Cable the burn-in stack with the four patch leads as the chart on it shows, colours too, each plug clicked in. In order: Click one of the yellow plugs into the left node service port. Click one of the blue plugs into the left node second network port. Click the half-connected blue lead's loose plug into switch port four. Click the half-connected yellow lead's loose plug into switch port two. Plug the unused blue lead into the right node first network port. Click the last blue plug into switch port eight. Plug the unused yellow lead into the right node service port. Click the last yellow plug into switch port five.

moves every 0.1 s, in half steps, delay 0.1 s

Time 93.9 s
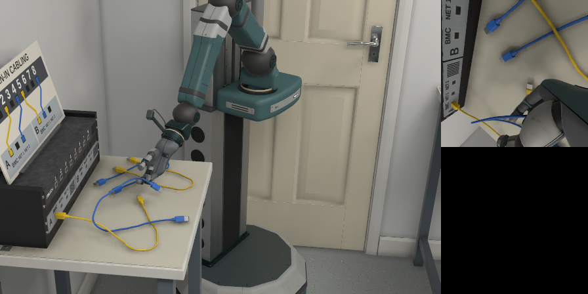C526 R449716642461493408483598500014t515526624i515568626m506543574e504621736

Rm500501500
R493500498502500499500t500493500i500507499
R473506489507502497500t500491500i500511499
R454514481511506494500i500512499
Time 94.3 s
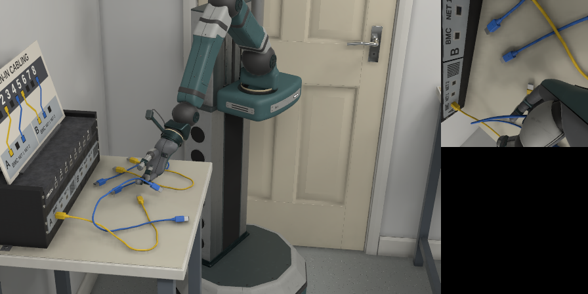C526 R448716642461495408483599502019t515523624i515570625m506544574e504621735

R444518478512506493500t500495500i500507500
R447516479512506493500i500501500
R447514479514506492500i500498500
R452516482517506489500
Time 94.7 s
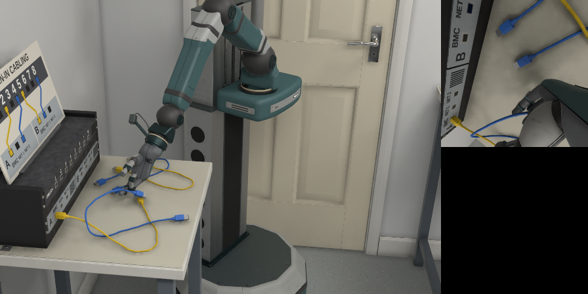C526 R436720637457505410489599511030t515517624i515579625m506544574e500627733

R464516488520504487500i500497500
R479512493522502485500
R486508496523502484500
R489510496523500484500
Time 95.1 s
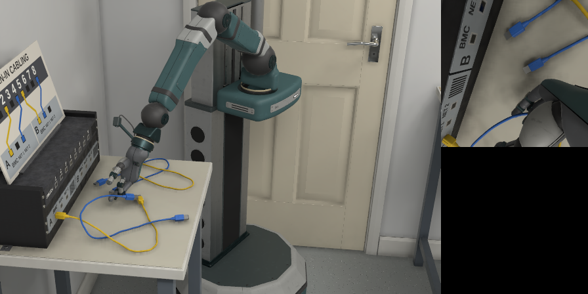C526 R430724634456524413499596527029t515517624i515577625m506544574e496632730

R491512495523500484500
R491512495523500484500
R491510495523500484500
R492510496522500485500
